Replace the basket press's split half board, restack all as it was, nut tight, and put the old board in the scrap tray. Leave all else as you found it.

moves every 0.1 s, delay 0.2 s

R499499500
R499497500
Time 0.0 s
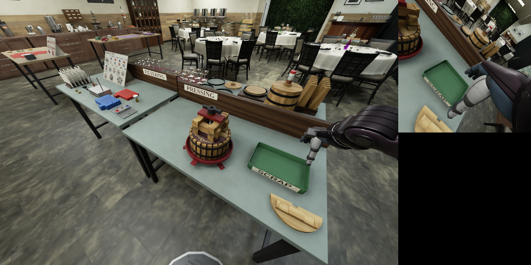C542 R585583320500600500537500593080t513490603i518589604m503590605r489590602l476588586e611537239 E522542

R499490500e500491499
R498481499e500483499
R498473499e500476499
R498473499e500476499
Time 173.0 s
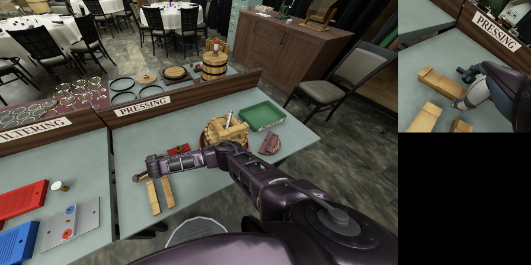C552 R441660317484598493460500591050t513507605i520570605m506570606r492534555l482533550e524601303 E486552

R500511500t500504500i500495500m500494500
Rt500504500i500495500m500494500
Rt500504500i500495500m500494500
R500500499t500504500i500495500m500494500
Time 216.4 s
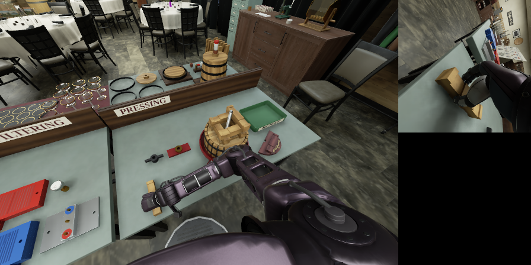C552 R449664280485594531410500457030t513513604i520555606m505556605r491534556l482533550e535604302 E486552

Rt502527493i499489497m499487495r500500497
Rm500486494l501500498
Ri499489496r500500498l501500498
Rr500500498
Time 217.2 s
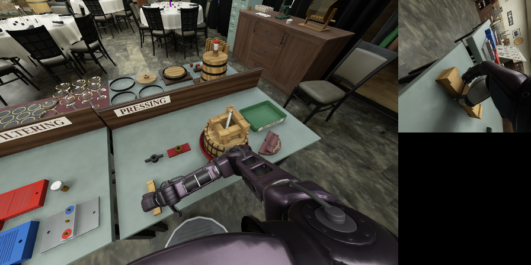C552 R449664280485594531410500457026t513516605i520555605m506555606r492533551l482533546e535604302 E486552

R504467503
R511455509i498490497r500501498l500501499e511473521
R520451518e519465525
R526452524501501499500
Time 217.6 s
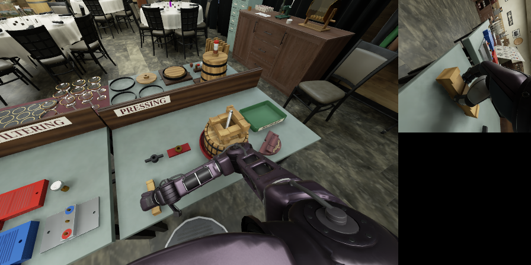C552 R450658280485594531410500457026t513516605i520555605m506555606r492533550l482533544e536602304 E486552

R531456528501501498500
R535458531502501498500
R537462532502500498500
R538465533502500498500
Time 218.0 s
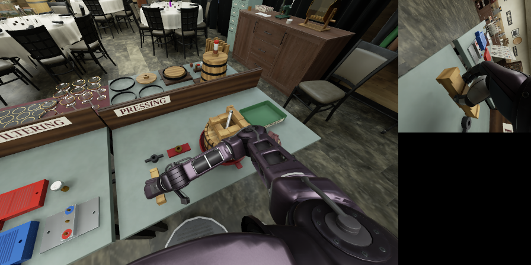C552 R459641289486594532409501458026t513516605i520555605m506555606r492534548l482534544e545588313 E486552

R539466534502500497500
R539467534502501497500
R538467533
R538466533502501498500e539454488
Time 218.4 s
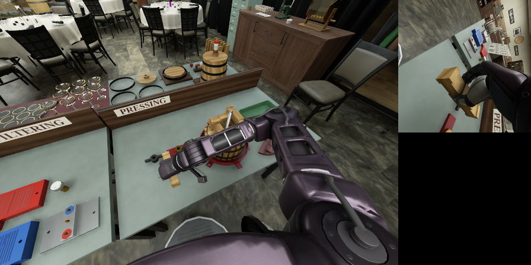C552 R473627301489593534409504458026t513516605i520555605m506555606r492534548l482534544e561571316 E486552

R538465533502501498500e537457484
R538464533502501497500
R538464534502501497500
R538465534
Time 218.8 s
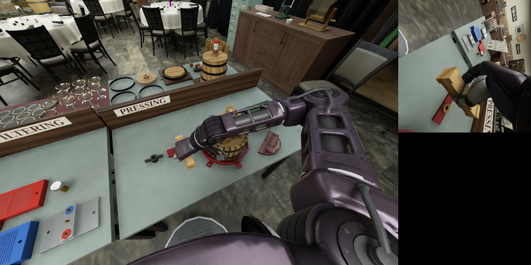C552 R488614314491593537409508459026t513516605i520555605m506555606r492534548l482534544e576554312 E486552

R539468535502500498500
R540472535501500498500
R541479537501500498500
R543488538501500498500
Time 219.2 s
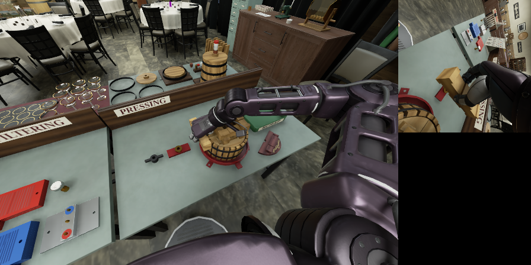C552 R505600329494592539409511460026t513516605i520555605m506555606r492534548l482534544e590546301 E486552

R541501536
R534516529
R523526520501501499500
R511529509
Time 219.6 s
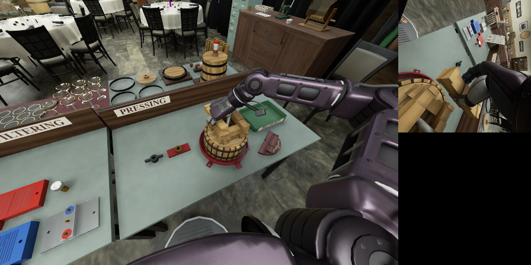C552 R521597343496592540409513460026t513516605i520555605m506555606r492534548l482534544e594548297 E486552

R504524502
R499513499m498485493r500501499l500501499
hold
R499499499
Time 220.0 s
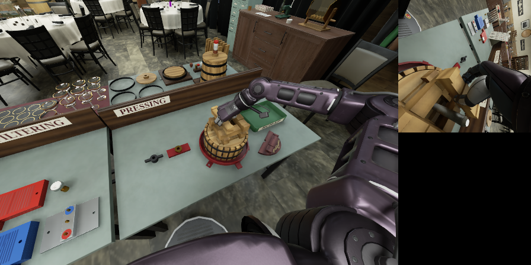C552 R525607347497592540409514461026t513516605i520555605m506555606r492534548l482534544e594551297 E486552

hold
hold
hold
hold
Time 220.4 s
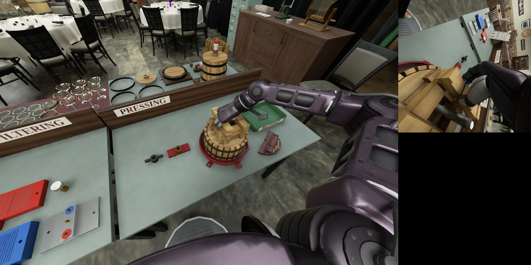C552 R525608347497592540409514461026t513516605i520555605m505555605r492535547l482535543e594551297 E486552

hold
hold
hold
R498499498
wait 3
R499503497504497500500e502498498
R498506496507494500500
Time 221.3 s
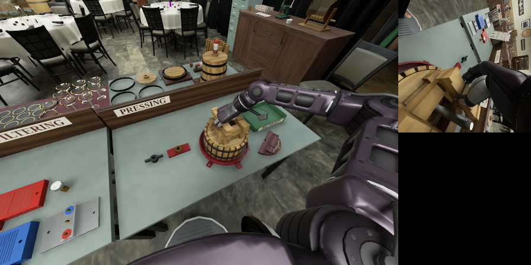C552 R525608347497591540409514461026t513516605i520555605m505555605r492535547l482535543e594551297 E486552

R498508496506495500500t500526492i499491498r499501500
R499508497
hold
hold
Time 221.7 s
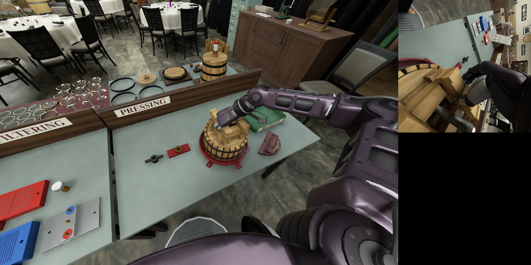C552 R525611346494589546411516457026t513516605i520556605m505555605r491536547l482535543e595552296 E486552

R499500499
hold
R499500499498500499500
R498500500496500498500
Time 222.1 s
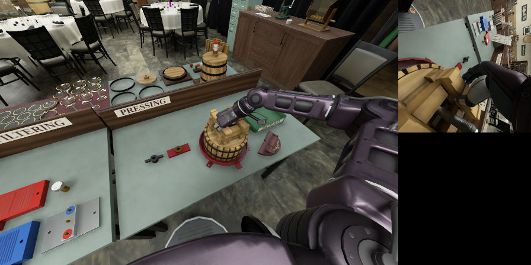C552 R525612346494589546411516457026t513516605i520556605m504555605r491536547l482535543e595552296 E486552

hold
R498501500498501500500
R499502499498501504500
R501502500497500508500
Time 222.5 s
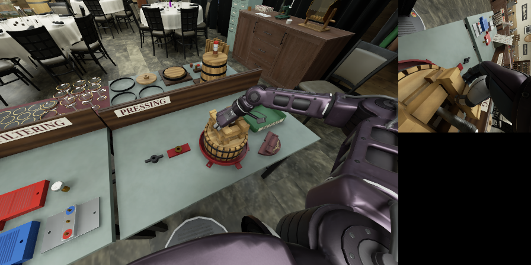C552 R525612346496591542411516457026t512516605i519555605m504555605r491536547l482535543e594552297 E486552

R502503500496500509500
R502503501496500508500
R501503500498500505500
hold
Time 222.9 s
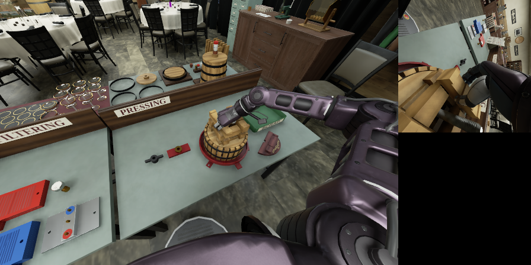C552 R525612347488591539410506457026t512516604i519555605m504554605r491536547l482535543e594554297 E486552

hold
hold
R499498499500500499500
R498495499502500498500
R498494499503500496500
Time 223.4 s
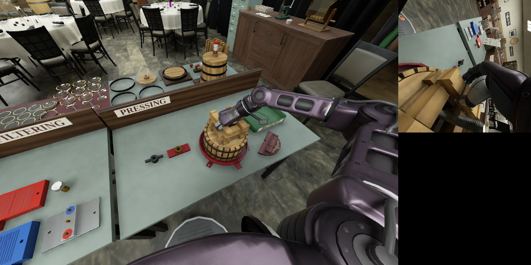C552 R525612347485591538410503457026t512516604i519555605m504554605r491536547l482535543e595555296 E486552

R497495498504500495500
R497496498505500495500
R497497498505500495500
R498498499505500495500
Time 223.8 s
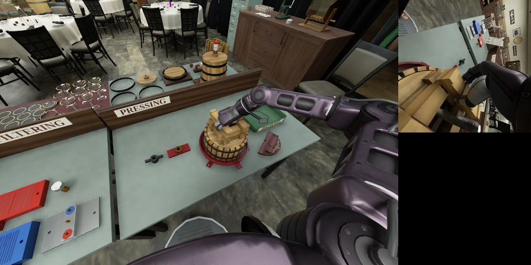C552 R525611346489591541410509457026t512516604i519555605m504555605r491536547l482535543e595553296 E486552

R498498498504500496500
hold
hold
hold
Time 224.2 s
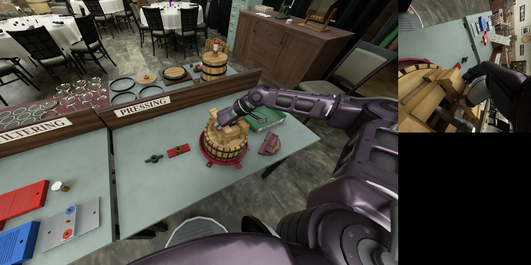C552 R524610346494589546411516458026t512516604i519555605m504555605r491536547l482535543e595552296 E486552

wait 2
R500502499500502500500
R501504500500504500500
R501505499
R500504499
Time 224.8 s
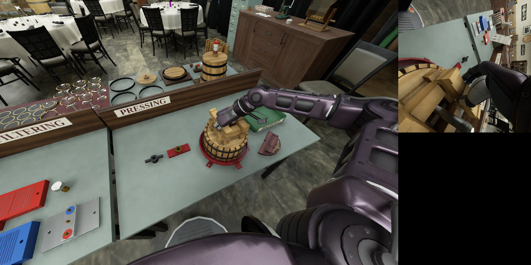C552 R525611346495589546410516459026t512516604i519555605m504555605r491536547l482535543e595553296 E486552

R499503499
R499502499500500500500t503526493i499490497m500485493
R499500499
hold
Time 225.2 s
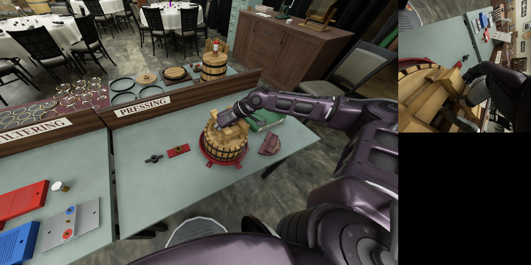C552 R525612346496589546409516461026t512516604i519555605m504555605r491536547l482535543e595553296 E486552

hold
R499499499499500501500
R499499499498500501500
R499499499497500500500
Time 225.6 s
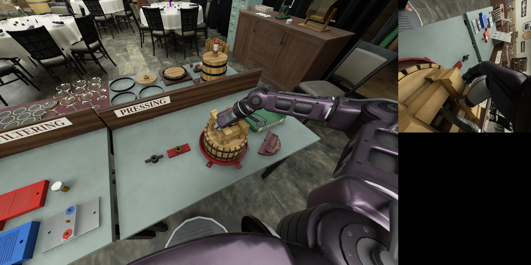C552 R525612346496589546409516461026t512516605i520555605m505554605r491536547l482535543e595553296 E486552

R498499500497500499500
R498499500497500500500
R498500499498500502500
R500501499498500505500
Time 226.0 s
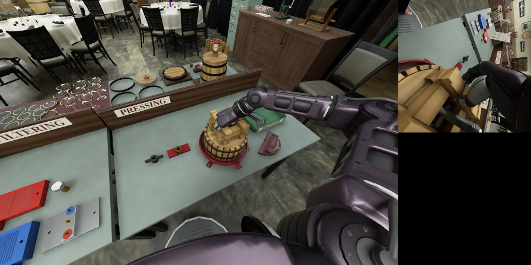C552 R525612347495591542409514460026t513516605i520555605m505554605r491536547l482535543e594553297 E486552

R501501499497500507500
R502501500497500508500
R501501500497500507500
R501501500498500505500
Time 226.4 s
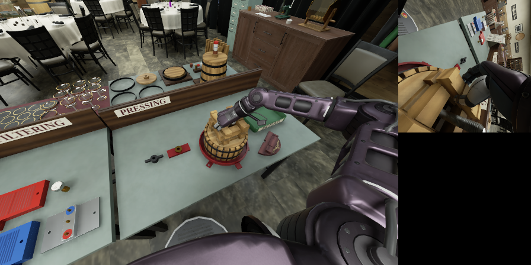C552 R525613347488592539409505460026t513516605i520555605m505554605r491536547l482535543e595555296 E486552

hold
hold
hold
Rt501513498i499495499m500492497
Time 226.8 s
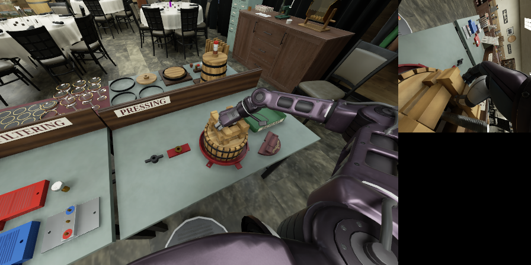C552 R525613347484592537409501459026t513516605i520555605m505554605r491536547l482535543e595556295 E486552

R499499500499500499500t501500500i500499500m500499500
Rt500498500i500502500m500502500
Rt500496500i500504500m500504500
R499500499t500492499i500513499m500513499r500500501l500500501
Rt500491499i500514499m500515499r500499504l501497503
Rt500497500i500510500m500511500r500499503l500499503
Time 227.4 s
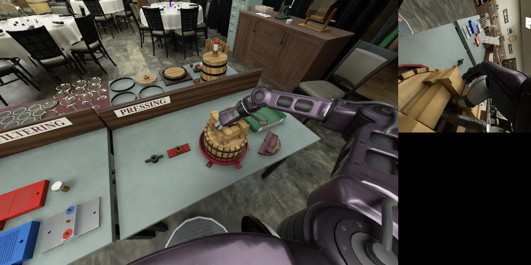C552 R525613347485592536409501459033t513512605i520558605m505558606r491536547l482535543e595556296 E486552

R499499499r500499505l501499505
R499489499t500491500i500512500m500512500r500500503l500500504e502493499
R499477499501500501500t500490500
R495469499501501501500r500500502l500499502
